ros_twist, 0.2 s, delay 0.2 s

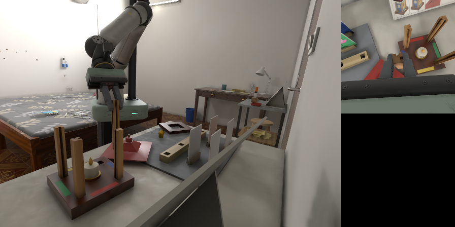R 607 -66 202, 65 15 -75, 23 -97 0, 17. Base. Camera 1138 -149 320, -87 44 -25, 43 90 7

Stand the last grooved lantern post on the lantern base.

twist: {linear: {x: 0.013, y: -0.062, z: -0.071}, angular: {x: -0.01, y: 0.05, z: 0.22}}
gripper: {position: 0.000}
cmd_vel: {linear: {x: 0.000, y: 0.000}, angular: {z: 0.00}}
